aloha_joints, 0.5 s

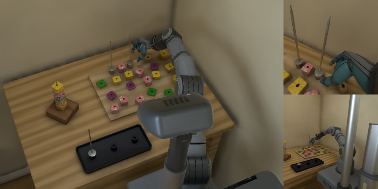R joints 24 57 10 51 38 49 -30, 678 -74 73, 0 50 -87, 100 0 0, 28, tips 13 11 104, 13 67 106, 5 37 62. Torso joints 456. Base. Camera -440 434 1368, 56 -27 -79, -41 -91 2
[0.415, 0.995, 0.168, 0.895, 0.671, 0.854, -0.529, 0.35, 0.013, 0.011, 0.104, 0.013, 0.067, 0.106, 0.005, 0.037, 0.062, 0.456, 0.000, 0.000, 0.000]

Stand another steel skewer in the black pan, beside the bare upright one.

[0.393, 0.991, 0.195, 0.992, 0.690, 0.752, -0.567, 0.35, 0.013, 0.011, 0.104, 0.013, 0.067, 0.106, 0.005, 0.037, 0.062, 0.456, 0.000, 0.000, 0.000]
